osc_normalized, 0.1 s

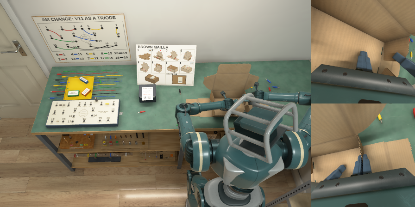R 530 -208 65, 51 -1 -86, -2 -100 0, 3. L 515 -115 18, 48 -38 -79, 0 -90 43, 0. Base. Camera -374 396 1360, 57 1 -82, -2 -100 -2

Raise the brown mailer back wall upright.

[0.000, 0.000, 0.000, 0.000, 0.000, 0.000, 0.94, 0.000, 0.000, 0.000, 0.000, 0.000, 0.000, 1.00, 0.000, 0.000, 0.000]
